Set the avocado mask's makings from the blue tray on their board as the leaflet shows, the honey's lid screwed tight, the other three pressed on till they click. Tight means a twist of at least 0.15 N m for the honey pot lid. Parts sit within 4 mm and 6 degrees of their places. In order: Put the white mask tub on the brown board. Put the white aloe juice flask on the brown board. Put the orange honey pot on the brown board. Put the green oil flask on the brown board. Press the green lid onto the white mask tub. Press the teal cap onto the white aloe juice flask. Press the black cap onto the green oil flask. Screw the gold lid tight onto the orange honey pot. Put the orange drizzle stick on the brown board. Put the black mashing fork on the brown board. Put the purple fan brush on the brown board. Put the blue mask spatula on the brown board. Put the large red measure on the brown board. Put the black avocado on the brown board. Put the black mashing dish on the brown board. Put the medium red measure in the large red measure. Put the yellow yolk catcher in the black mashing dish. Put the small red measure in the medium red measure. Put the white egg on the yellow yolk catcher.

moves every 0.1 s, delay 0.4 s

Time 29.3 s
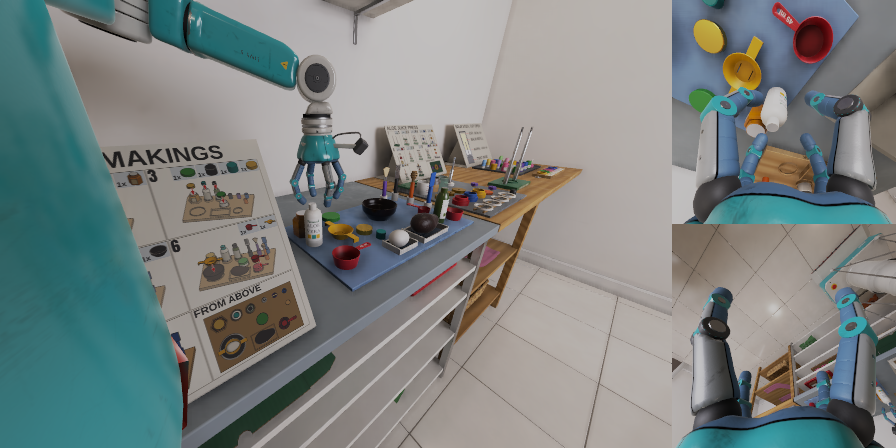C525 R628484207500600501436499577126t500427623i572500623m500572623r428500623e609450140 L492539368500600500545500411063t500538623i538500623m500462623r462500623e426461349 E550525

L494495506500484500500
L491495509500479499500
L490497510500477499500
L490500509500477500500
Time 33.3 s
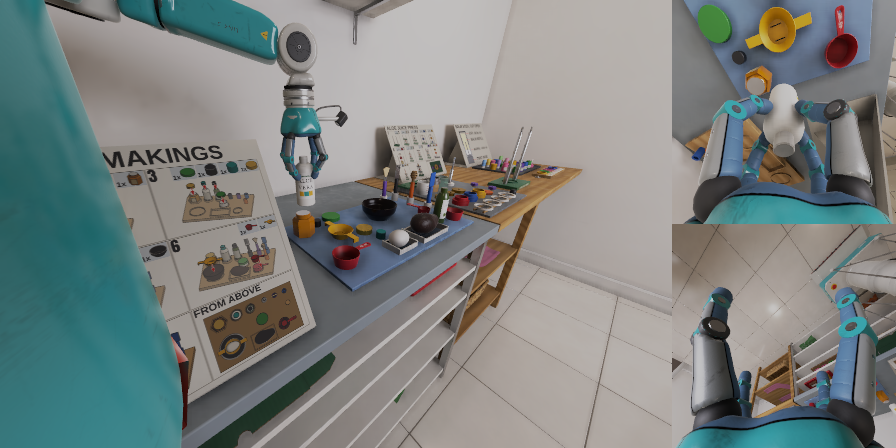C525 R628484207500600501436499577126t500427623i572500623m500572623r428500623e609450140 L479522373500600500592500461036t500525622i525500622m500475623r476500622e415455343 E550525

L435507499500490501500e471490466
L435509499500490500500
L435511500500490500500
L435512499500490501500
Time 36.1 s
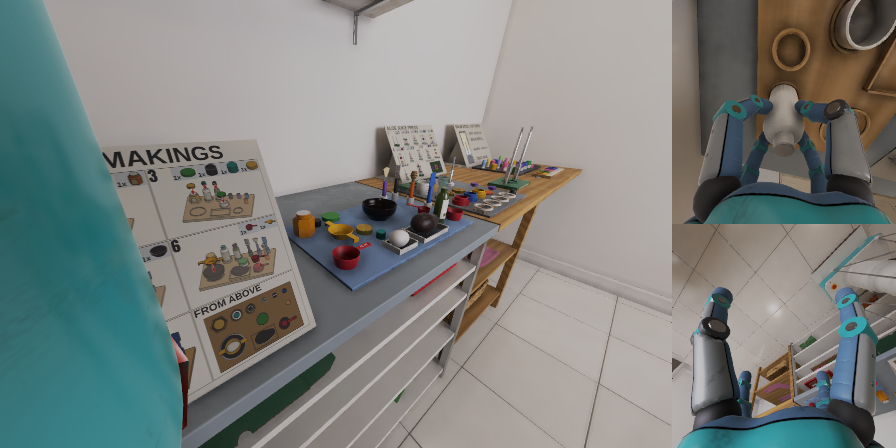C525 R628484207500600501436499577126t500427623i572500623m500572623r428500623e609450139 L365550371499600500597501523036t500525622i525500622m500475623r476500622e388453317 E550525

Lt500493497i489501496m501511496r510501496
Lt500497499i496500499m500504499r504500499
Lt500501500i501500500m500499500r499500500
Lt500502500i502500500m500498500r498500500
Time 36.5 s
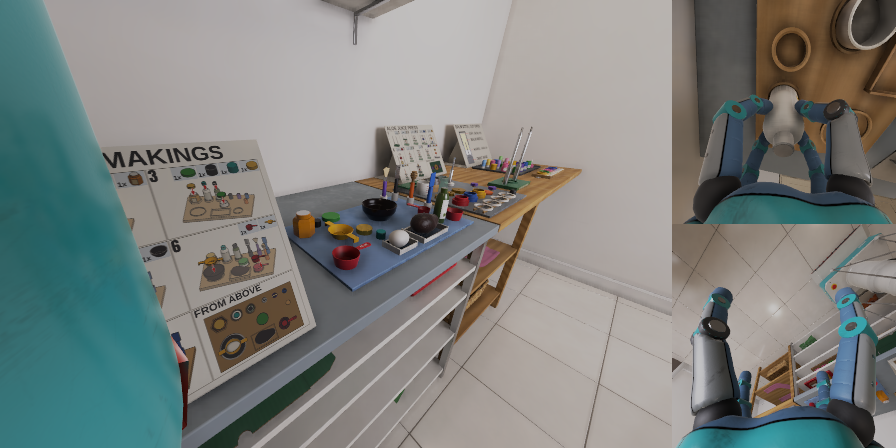C525 R628484207500600501436499577126t500427623i572500623m500572623r428500623e609450140 L365551371499600501597501523036t500525622i525500622m500475623r476500622e388453317 E550525

Lt500503500i503500500m500497500r497500500
Lt500504500i504500500m500496500r496500500
L500499500t500512500i512500500m500488500r487500500
Lt500514500i514500500m500485500r485500500
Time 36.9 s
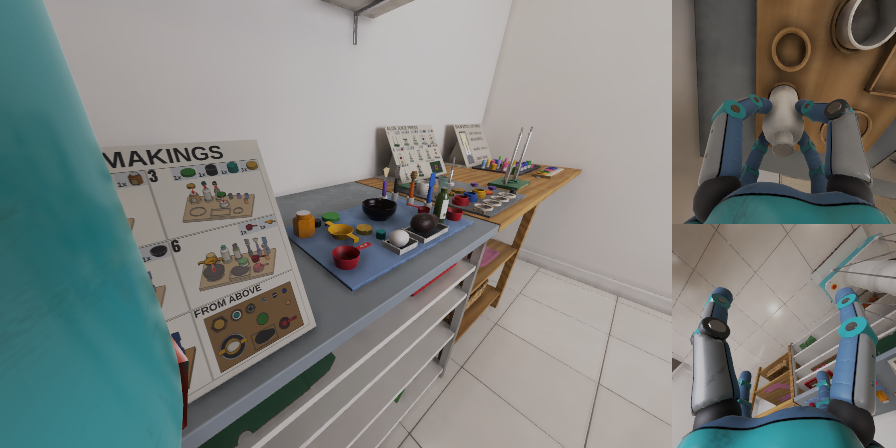C525 R628484207500600501436499577126t500427623i572500623m500572623r428500623e609450140 L365551371499600501597501523040t500526623i527500623m500473623r474500622e388453317 E550525

hold
Lt500506500r493500500
hold
hold
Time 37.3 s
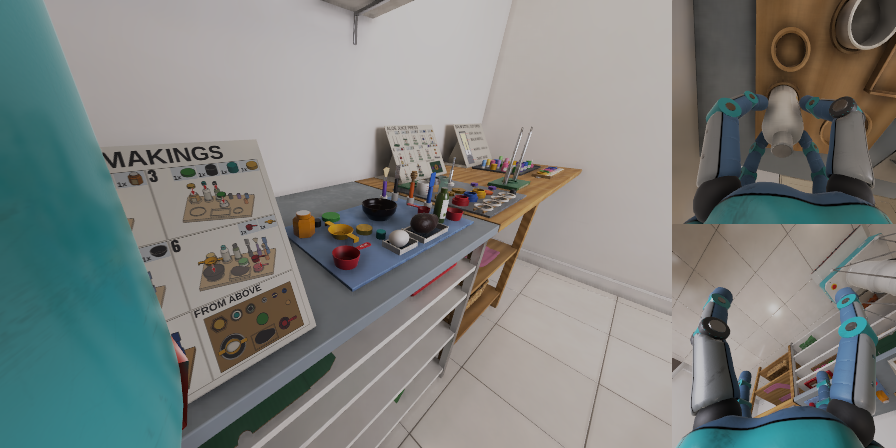C525 R628484207500600501436499577126t500427623i572500623m500572623r428500623e609450140 L365551371499600500597501523060t500537623i537500623m500464623r464500623e388453317 E550525

L499497500
L499487500
L500475500500499499500
L503460499500496499500
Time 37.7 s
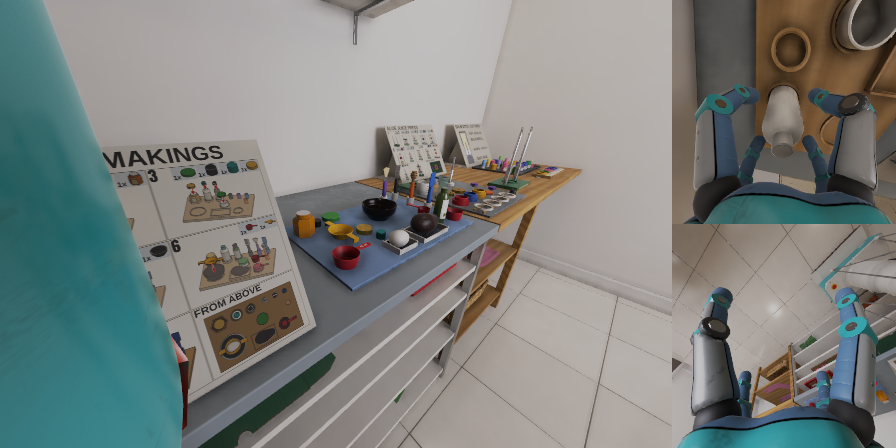C525 R628484207500600501436499577126t500427623i572500623m500572623r428500623e609450140 L365551371499600501597501523072t500543623i542500623m500457623r458500623e388453317 E550525

L510453500499492500500
L530467503499486500500
L551488507500482500500e505488499
L561502509500481500500e507494507
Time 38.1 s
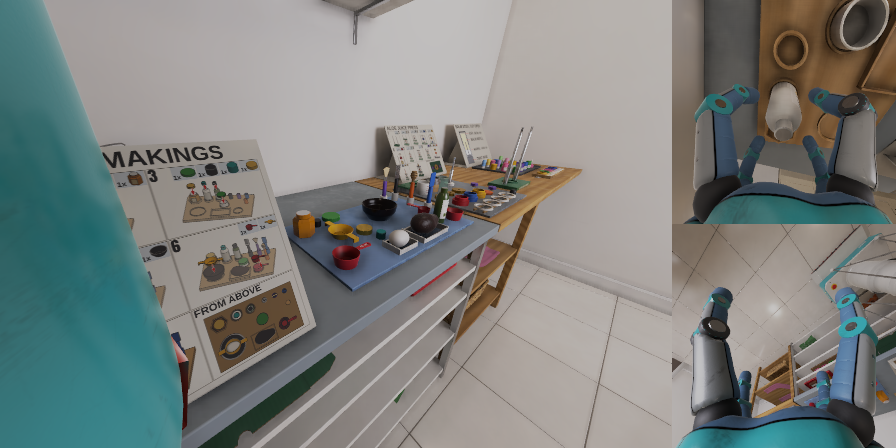C525 R628484207500600501436500577126t500427623i572500623m500572623r428500623e609450140 L365541371500600501597500526072t500543623i543500623m500457623r458500623e386449313 E550525

L562506509500481499500
L562507507500480499500
L562508507500480499500
L562508508499481499500
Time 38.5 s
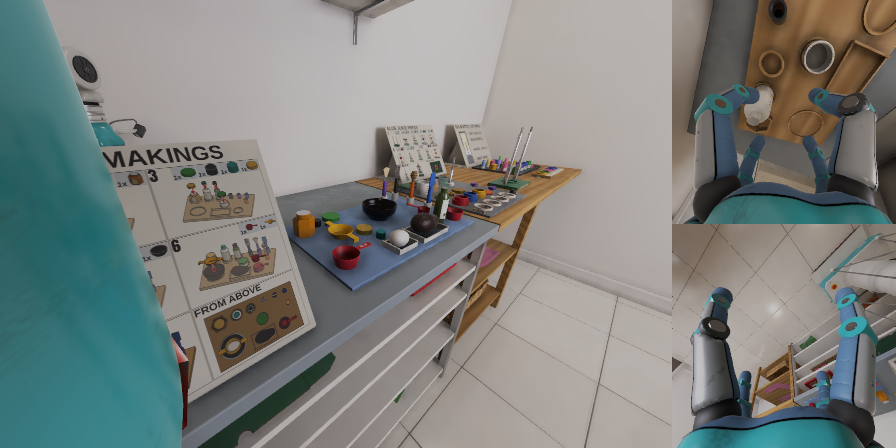C525 R628484207500600501436500577126t500427623i572500623m500572623r428500623e609450140 L384534373499600500588501547073t500543623i543500623m500457623r458500623e388443311 E550525

L561507508499481499500
L561507508500480500500
L562507508500480500500
L562507508500481499500
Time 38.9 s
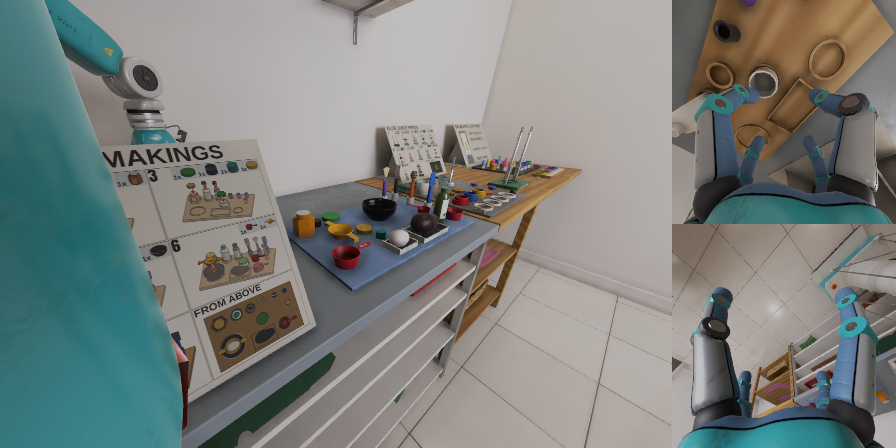C525 R628484207500600501436499577126t500427623i572500623m500572623r428500623e609450140 L411538377500600500571500570073t500543623i543500623m500457623r458500623e393444320 E550525

L562507508500481499500
L561507508500481500500
L561507507500481500500
L560507507500481499500e535518526
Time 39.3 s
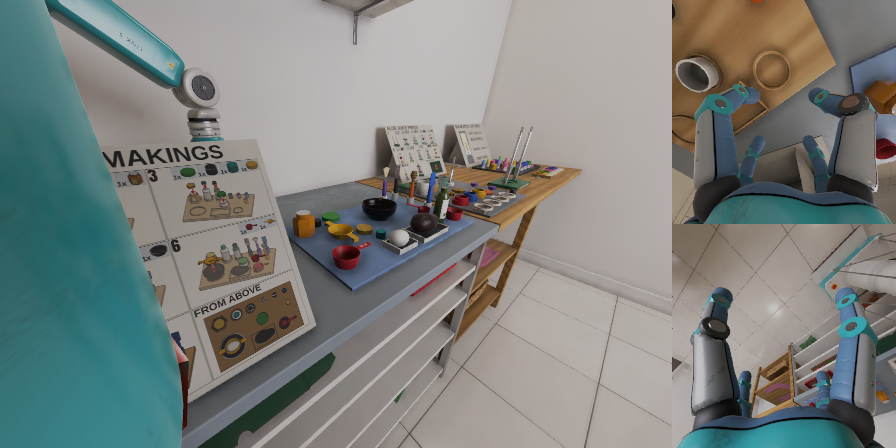C525 R628484207500600501436499577126t500427623i572500623m500572623r428500623e609450140 L437541381500600500549500587073t500543623i543500623m500457623r458500623e401450331 E550525

L555506507500482499500
L545503506500486500500
L532503504500490500500
L517501502500494500500
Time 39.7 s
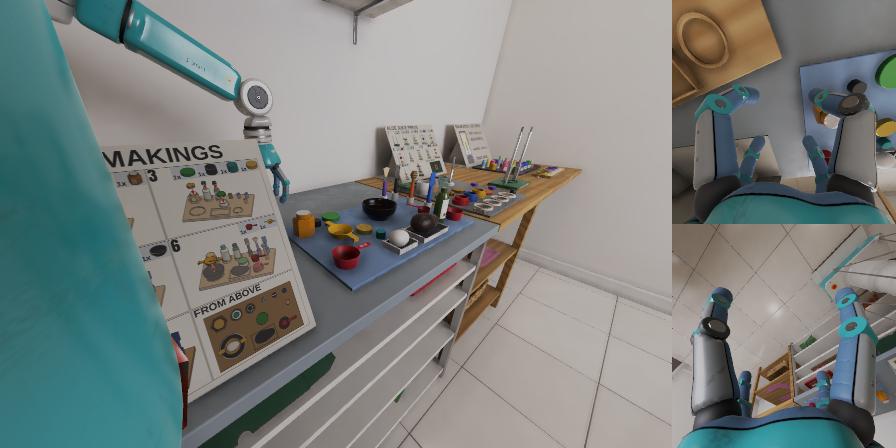C525 R628484207500600501436500577126t500427623i572500623m500572623r428500623e609450139 L464545384500600500523500597073t500543623i543500623m500457623r458500623e414459343 E550525

hold
hold
hold
hold
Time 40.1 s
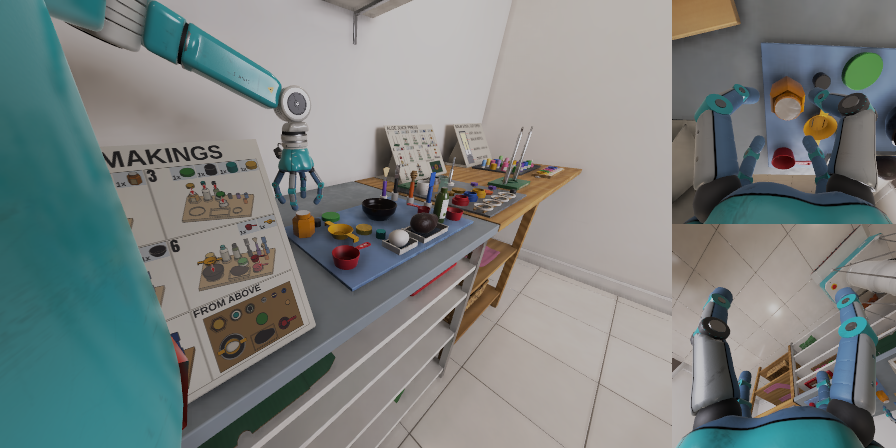C525 R628484207500600501436499577126t500427623i572500623m500572623r428500623e609450139 L478547386500600500507500600073t500543623i543500623m500457623r458500623e424464349 E550525

L500509500500502500500
L500520500
L500526500500502500500
L499524500
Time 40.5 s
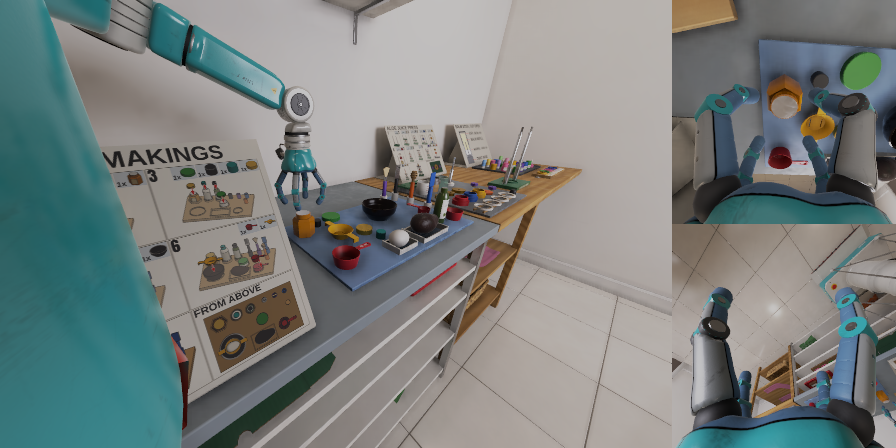C525 R628484207500600501436499577126t500427623i572500623m500572623r428500623e609450139 L479547386500600500506500600073t500543623i543500623m500457623r458500623e424464349 E550525

L499519499
L499512500
L500505499
hold
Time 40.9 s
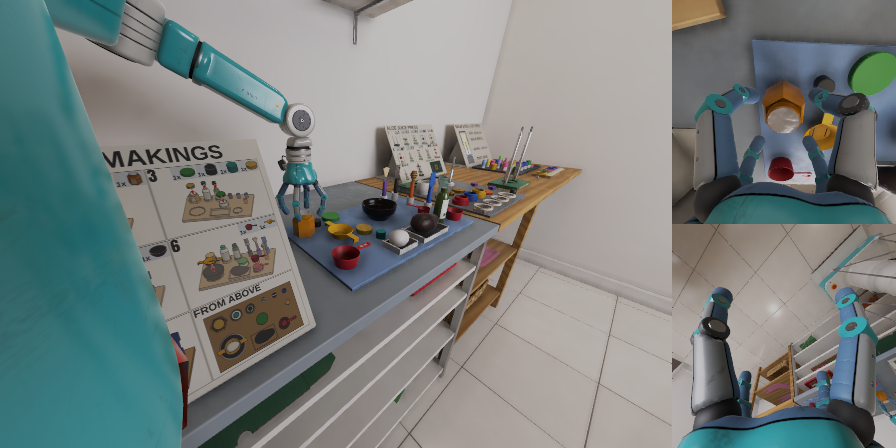C525 R628484207500600501436499577126t500427623i572500623m500572623r428500623e609450139 L479558386500600499509501600073t500543623i543500623m500457623r458500623e427468350 E550525

hold
L499498500
Lt500496500i496500500m500504500r504500500
Lt500488500i488500500m500512500r512500500
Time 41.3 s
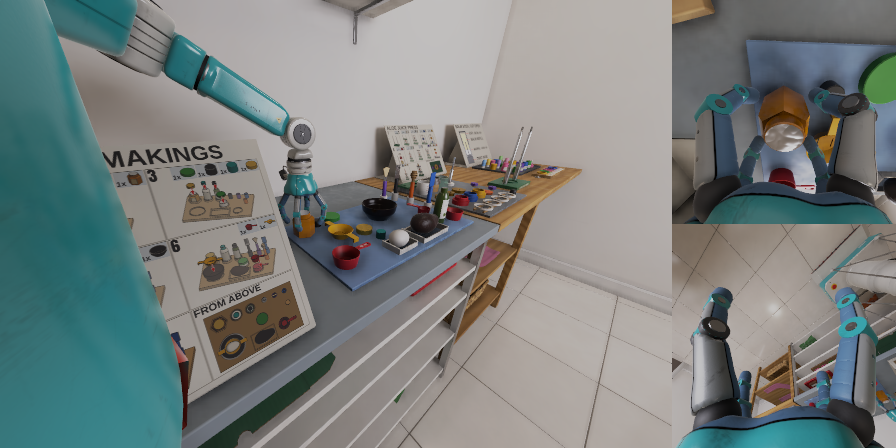C525 R628484207500600501436499577126t500427623i572500623m500572623r428500623e609450140 L479561386500600500509500600073t500543623i543500623m500457623r458500623e428470351 E550525

hold
Lt500489500i488500500m500512500r512500500
Lt500499500i498500500m500502500r502500500
Lt500494498i491500497m500510497r510500497
Lt500487495i481500493m500520493r520500493
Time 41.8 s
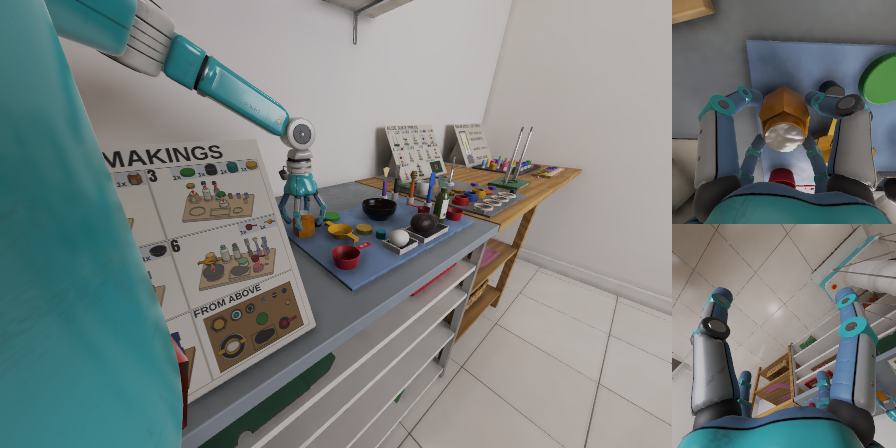C525 R628484207500600501436499577126t500427623i572500623m500572623r428500623e609450140 L479561386500600500509500600055t500534623i534500623m500465623r466500623e428470351 E550525

Lt500482493i475500489m500525489r526500489
Lm500524490r524500490
Li477500491
L500496500
L500486500
L496474501501502500500
L481467507501508500500
L464466514500514500500
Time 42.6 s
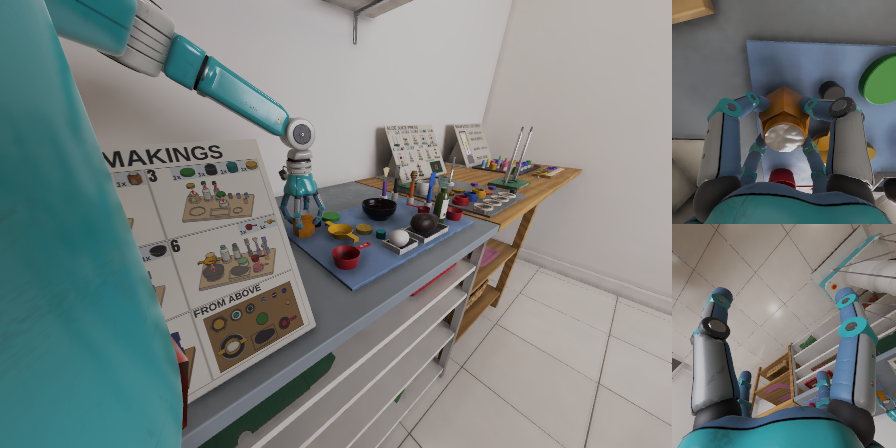C525 R628484207500600501436499577126t500427623i572500623m500572623r428500623e609450139 L479561386500600499509501600047t500530622i530500622m500470622r470500622e428470350 E550525

L451473520500516500500
L443482523500516500500
L439486523500516500500
L438486520500517500500
